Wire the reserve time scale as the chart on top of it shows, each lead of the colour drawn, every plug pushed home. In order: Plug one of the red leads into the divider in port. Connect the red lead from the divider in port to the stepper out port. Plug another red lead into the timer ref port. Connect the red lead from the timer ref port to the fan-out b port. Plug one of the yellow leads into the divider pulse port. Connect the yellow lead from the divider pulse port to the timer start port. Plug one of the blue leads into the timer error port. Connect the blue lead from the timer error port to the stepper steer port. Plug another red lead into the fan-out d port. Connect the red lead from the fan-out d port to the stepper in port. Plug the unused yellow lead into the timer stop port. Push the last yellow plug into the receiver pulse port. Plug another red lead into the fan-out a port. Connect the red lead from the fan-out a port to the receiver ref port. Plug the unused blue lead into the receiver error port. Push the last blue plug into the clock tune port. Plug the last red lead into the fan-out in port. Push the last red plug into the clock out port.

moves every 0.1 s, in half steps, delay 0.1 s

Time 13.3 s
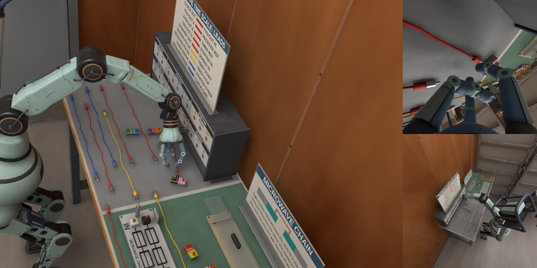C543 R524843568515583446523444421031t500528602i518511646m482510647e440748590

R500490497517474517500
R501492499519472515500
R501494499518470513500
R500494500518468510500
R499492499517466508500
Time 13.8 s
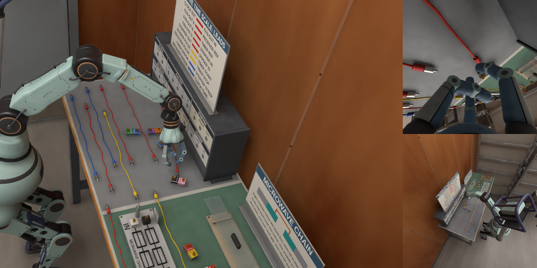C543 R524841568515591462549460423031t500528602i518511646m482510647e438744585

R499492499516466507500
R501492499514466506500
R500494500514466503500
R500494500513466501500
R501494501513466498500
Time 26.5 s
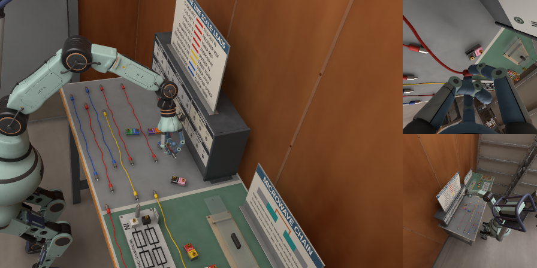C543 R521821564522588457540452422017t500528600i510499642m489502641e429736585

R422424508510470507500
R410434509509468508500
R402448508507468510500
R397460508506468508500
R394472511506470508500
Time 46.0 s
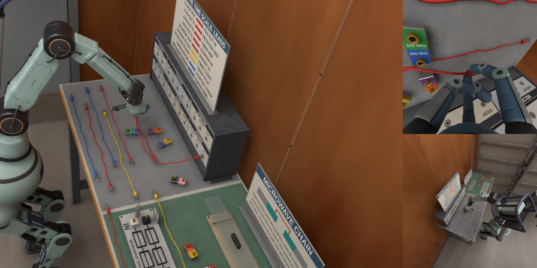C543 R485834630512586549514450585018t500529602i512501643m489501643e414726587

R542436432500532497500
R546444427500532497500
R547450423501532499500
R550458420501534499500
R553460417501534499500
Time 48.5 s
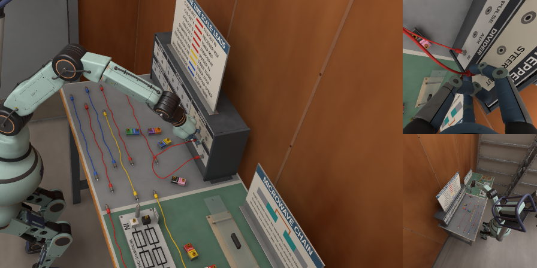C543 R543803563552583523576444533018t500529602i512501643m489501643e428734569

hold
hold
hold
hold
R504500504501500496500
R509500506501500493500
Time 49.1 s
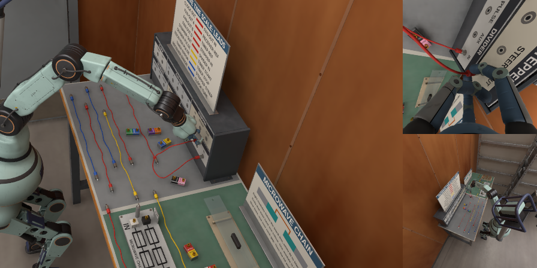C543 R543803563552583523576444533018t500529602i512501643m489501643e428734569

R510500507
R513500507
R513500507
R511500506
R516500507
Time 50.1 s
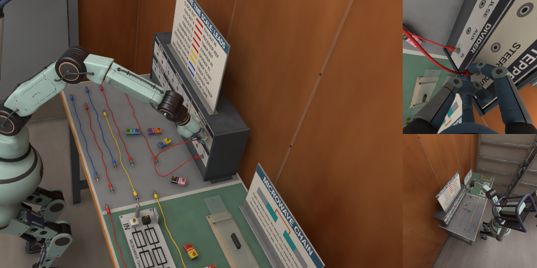C543 R547802565554581523574441533019t500529602i512497641m490497640e430736569

hold
hold
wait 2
R510504504
R514506506
R517506506
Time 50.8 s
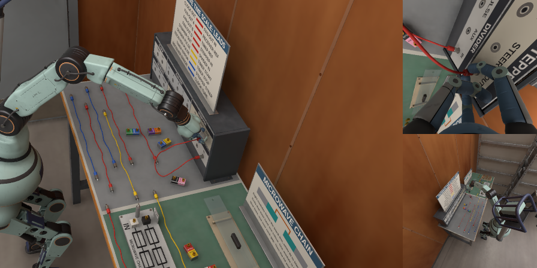C543 R547802565554581523574441533019t500529602i512497641m490496640e431736569

R517504506
R516500507
R514500508
R516502507
R517502508
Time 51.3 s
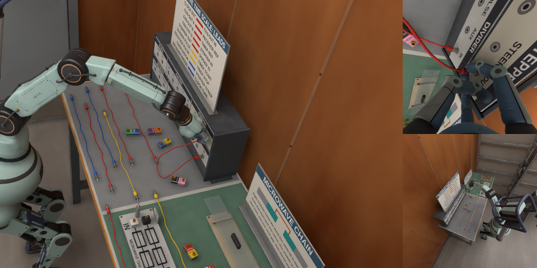C543 R549803566554581523574442533020t500529602i512494640m491493639e432738569

R517500508
R518500507
R518502507t500500501
R516502507
R507502504
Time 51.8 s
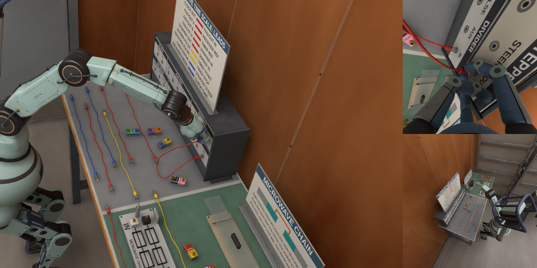C543 R550803566553581523574442533022t500529602i512491639m491491638e433739569

R499504501t500499498
R493504499
R490504496i479506492m520506492
R494502497
hold
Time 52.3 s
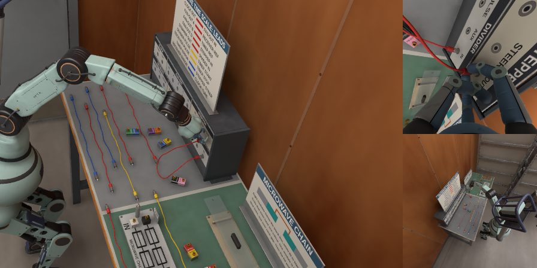C543 R548803566554581523574441533017t500528601i511498641m490497641e431737569

hold
hold
R509498503
R514498506
R516498507
R517498508
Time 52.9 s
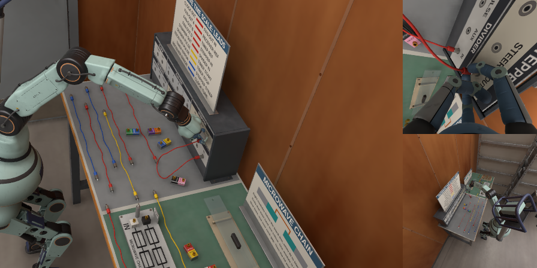C543 R548803566554581523574441533017t500528601i512496641m491496641e431737569

R517500508
R517500508
R517502508
R516502507
hold
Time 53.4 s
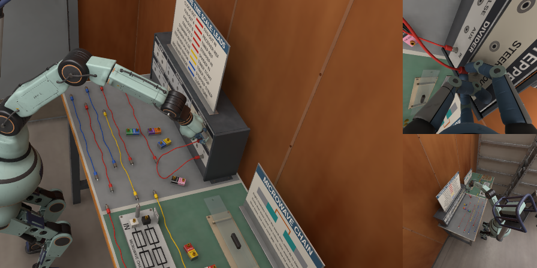C543 R549803566554581523574442533021t500528601i512491640m491491639e433738569

hold
R514500508
R514498508
hold
R514498508
hold
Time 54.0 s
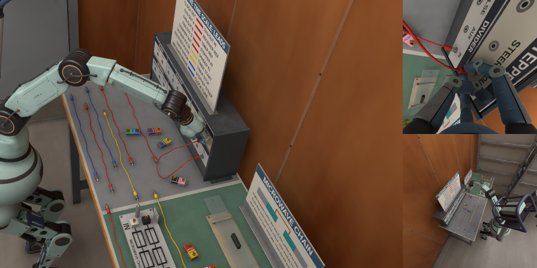C543 R550803566553581523574442533022t500528601i512491639m491490638e433738569

hold
hold
hold
hold
hold
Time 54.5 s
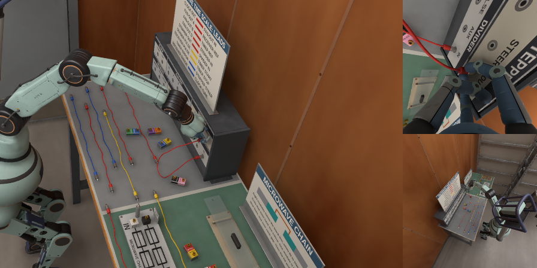C543 R550802567554581523574442533021t500528601i512491640m491491639e433739569

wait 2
R503502503
R496502499
R490502496
R489502494
R491502497
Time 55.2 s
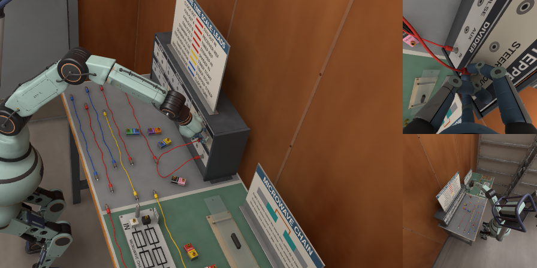C543 R549803566554581523574441533017t500528601i511498642m490497641e432737569

R496500499
hold
hold
Rt500501502i508505499m492505499
hold
Ri509504499m491504499
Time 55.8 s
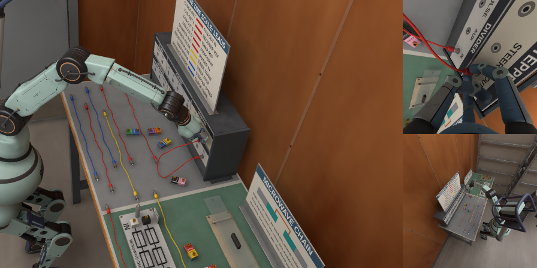C543 R548803566554581523574441533019t500528602i513502642m489501641e431736569

Rt500500499i511506501m488507502
Rt500499498i504505503m495506504
Ri499505504m500505504
Ri496502503m503502503
Ri496501502m503501502
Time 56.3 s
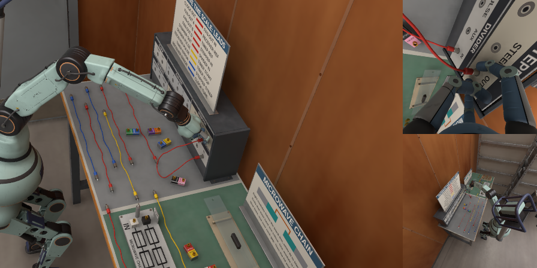C543 R548803566554581523574441533034t500528601i521510645m479510645e430736569

Rt500500501
Rt500501502
Rm501500500
hold
R500498500
R494484497
R489468494500502500500
R482452493501510501500
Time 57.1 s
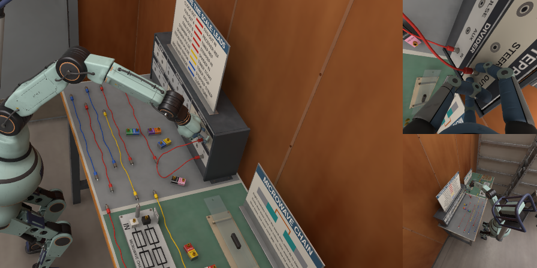C543 R547801565554581523574441533031t500529602i518510646m482510646e430736569

R477442492501520504500
R477442492503528506500
R479442493504534504500
R476444496504536501500
R469452497504536504500
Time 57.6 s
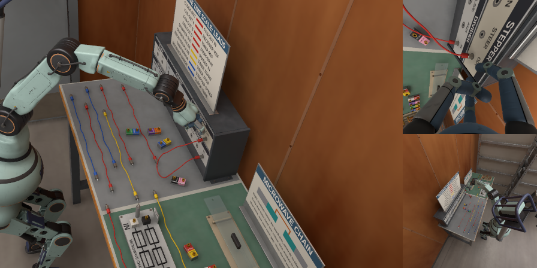C543 R542787563556582514580443515031t500529602i518510646m482510646e422730571

R460476506506536508500
R455504515506534511500
R455526520506534514500
R461538523504534516500
R466546523504532516500
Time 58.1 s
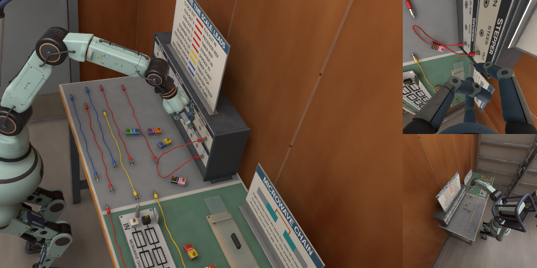C543 R531784565552586500585449484031t500529603i518510646m482511646e413724576

R466550523503534514500
R466552523500534514500
R468556524499536513500
R471560524499536510500
R472560523496534507500
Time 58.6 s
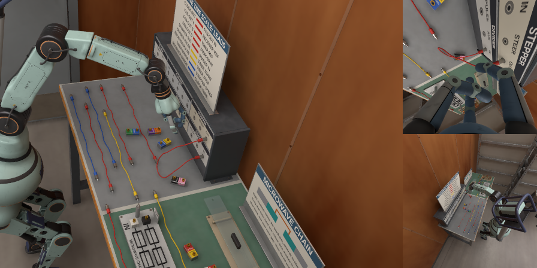C543 R521798571538591487581460456031t500529602i518510646m482510646e412724580

R469562523493536507500
R472564523493536504500
R473568521490536502500
R475572520487536499500
R479574519487534496500
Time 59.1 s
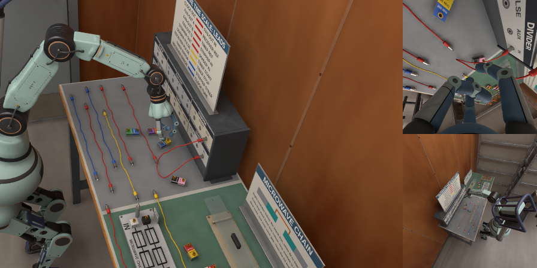C543 R513815577527592471564460434031t500529602i518510646m482510646e416727584

R482576516486532492500
R483580514486532489500
R487578513487528487500
R493566507489522489500
R496552501491514492500
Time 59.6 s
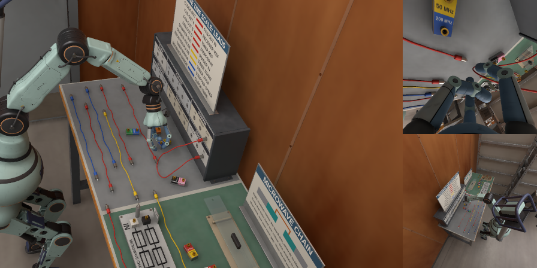C543 R508836580522585452539447425031t500529603i518510646m482510646e425734592

R499528501497506494500
hold
hold
hold
R494514497
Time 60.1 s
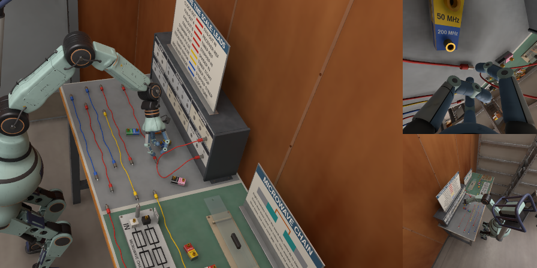C543 R508843581522582447531443424031t500529603i518510646m482510646e429738594

R490526496500498500500
R491528497500496500500
R493524499
R497520500
R499514501
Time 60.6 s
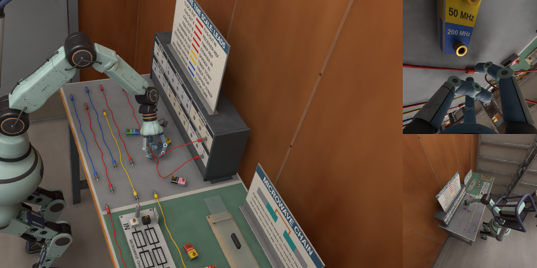C543 R506848580523582447533443425031t500529602i518510646m482510646e430739595

hold
hold
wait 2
R501498501
Rm500499501
hold
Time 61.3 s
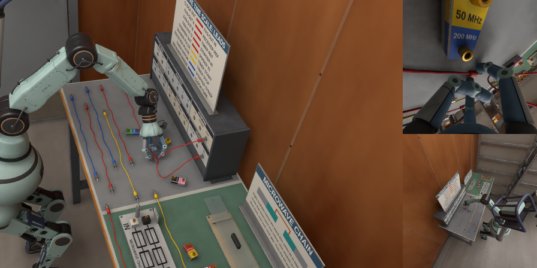C543 R506850580523582448533443425031t500529602i518510646m482511646e431740595

hold
Ri487493496m514493496
Ri482490490m502499499
Ri483490490m516491493
Ri483491488m517490489
Ri483493487m518491489
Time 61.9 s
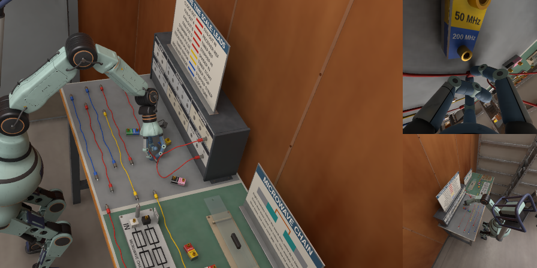C543 R506850580523582448533443425020t500529602i509503642m485507646e431740595

Ri481496487
Rt500500499i481498488m516495492
Rt500499498m516496492
hold
hold
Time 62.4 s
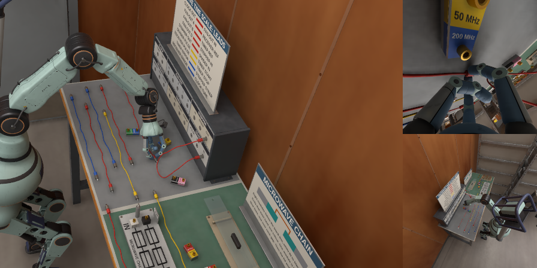C543 R506849580523582447533442425018t500528601i509500641m487504645e431739595

hold
Rt500500501i501503499m498502498
Rt500501502i508505499m492505499
Rm492505499
Ri509504499m491505499
Ri508506504m497503502
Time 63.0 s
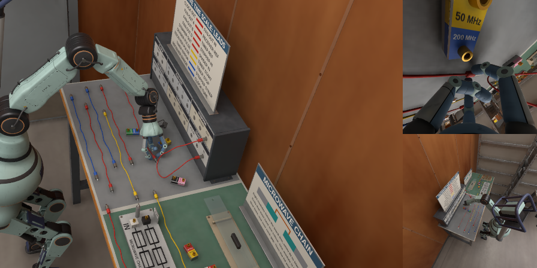C543 R506850580523582448533443425028t500529603i515504639m480508643e431740595

Rt500499499i503505505m501502503
Rt500499498i498503504m504501503
Ri498502504
hold
hold
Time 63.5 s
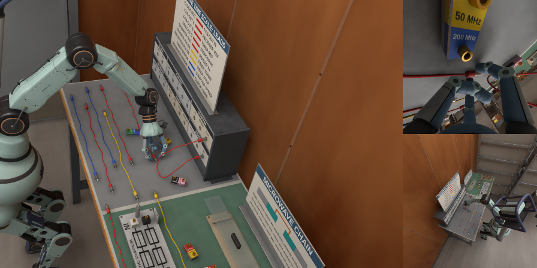C543 R506850580523582448533443425031t500528601i519510645m481511646e431740595

Rt500500501
hold
R499500501500498500500t500501501
R494500503500486500500t500501501
R490498504500476500500
R492498503500482500500
hold
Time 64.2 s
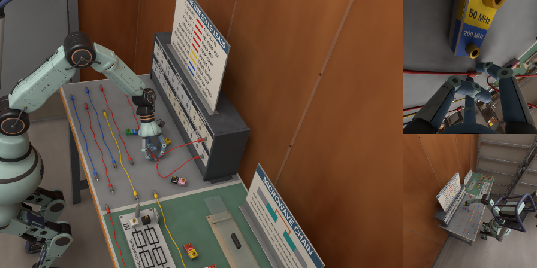C543 R505850581528582450540443428032t500529602i519510647m481511646e429738594

hold
hold
Ri491496500m509495500
Ri482490490m517490491
Ri482490490m518490490
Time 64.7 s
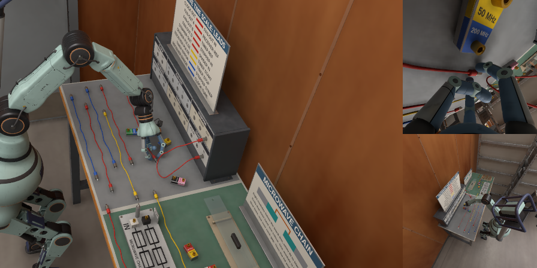C543 R505850581529582451542443430030t500529602i517510647m483510647e428737594

Ri483490488m517491488
Ri481494488m519494488
Ri481496488m520497488
Ri481498489
Rt500499499
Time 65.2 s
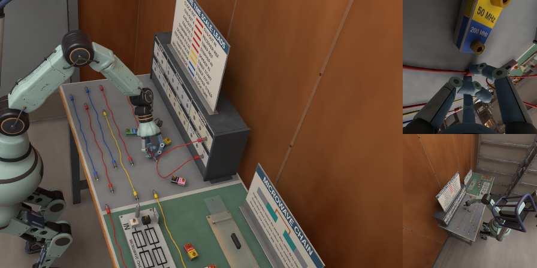C543 R505849581529582451542442430018t500529602i511501642m489501642e428737594

hold
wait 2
R500488500501498501500
R500474500501496501500
R501454501504490501500
R499438504506482503500
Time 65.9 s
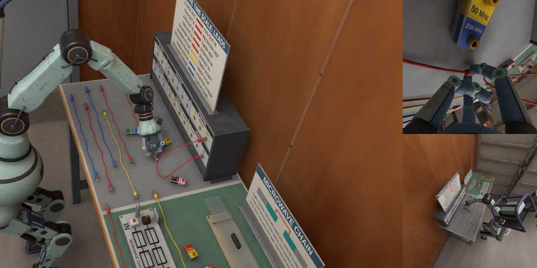C543 R505846581530583452544444430017t500528601i511501642m489501642e426735593

R496420510509474503500
R495408520510468501500
R492410531508464500500
R490422538507462499500
R489434545506462500500
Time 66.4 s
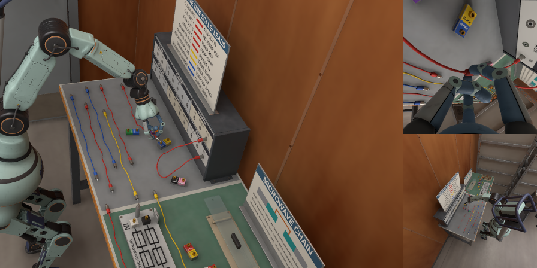C543 R504824587541586469563449441017t500528601i511501642m489501642e410724587

R489446551506464500500
R488458558503462500500
R486468560503462500500
R486476562501462501500
R488482564501462501500
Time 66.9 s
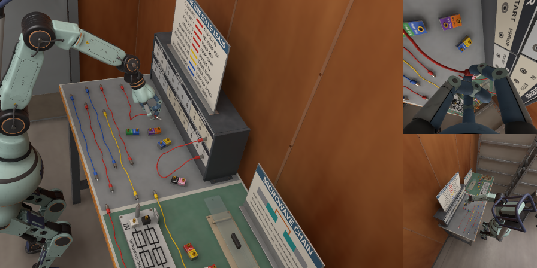C543 R501811603549586488579450466017t500528601i511501642m489501642e398719584

R489488565501462501500
R488490567500462500500
R491496567500462500500
R495502568500462500500
R505514569500462500500
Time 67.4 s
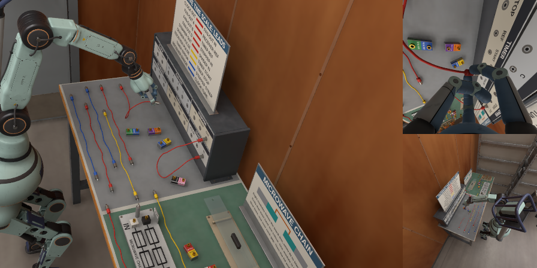C543 R498809621550586505587450496017t500528601i511501642m489501642e395718585

R515530565497464500500
R530554549494464503500
R544570535492466503500
R545564522493472501500
R537546517497482500500
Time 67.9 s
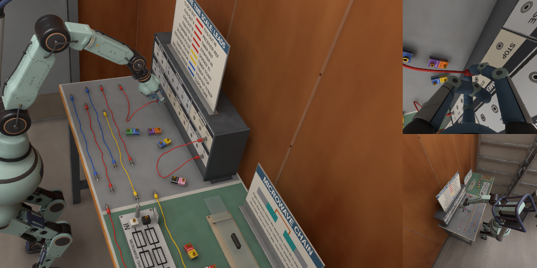C543 R506821636545588516584453527017t500528601i511501642m489501642e407723591

R528526511499490499500
R521512510
R511504506
R504502501
hold
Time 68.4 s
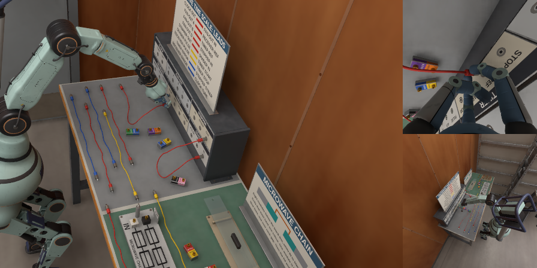C543 R512826638544588518581453534017t500528601i511501642m489501642e416729595

hold
hold
hold
R506500503
R513500504500502500500
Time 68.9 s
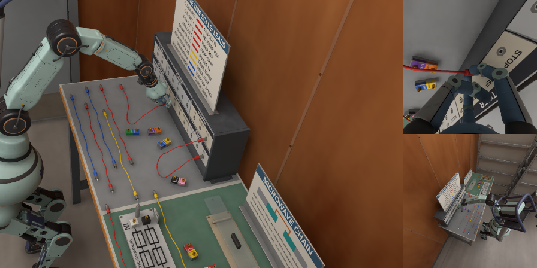C543 R512826638544588518581452533017t500528601i511501642m489501642e416729595

R516500504
R513500504
R511500506501500501500
R511500506500500503500
R514500506
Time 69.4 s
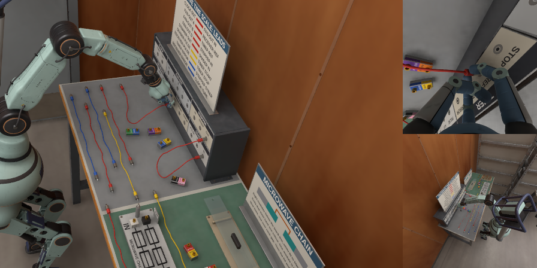C543 R515826639543588518582453533017t500528601i511500642m489501642e418730596

R516500507
hold
hold
R506500503
hold
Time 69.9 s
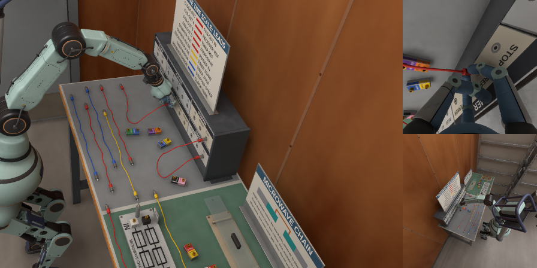C543 R517826640543589517582454533017t500528601i510498641m489498641e420732597

hold
R509500503
R513500504
R514502506
R516502507
R516502507
